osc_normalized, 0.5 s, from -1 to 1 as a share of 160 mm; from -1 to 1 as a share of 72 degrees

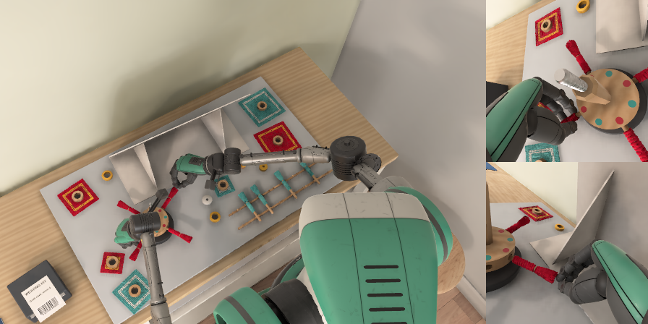R 561 63 854, 3 38 -92, 86 47 22, 0, tips 15 40 124, 23 48 124, 6 49 125, -10 41 60, -21 40 55. L 460 247 858, -26 -14 -96, -83 -48 30, 7, tips 15 -35 125, 25 -57 125, 2 -57 126, -10 -43 56, -22 -42 51. Base. Camera -45 374 2261, 35 -33 -88, -57 -82 8

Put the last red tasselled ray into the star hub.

[0.002, -0.005, 0.004, 0.000, 0.000, 0.000, 1.00, 0.000, 0.000, 0.000, 0.000, 0.000, 0.000, 0.000, 0.000, 0.000, 0.000, 0.000, 0.000, 0.000, 0.000, 0.000, 0.002, -0.004, 0.001, 0.000, 0.000, 0.000, 1.00, -0.004, -0.025, -0.024, -0.006, 0.012, -0.013, 0.000, 0.006, -0.011, 0.000, 0.000, 0.000, 0.000, 0.000, 0.000, 0.000, 0.000, 0.000]
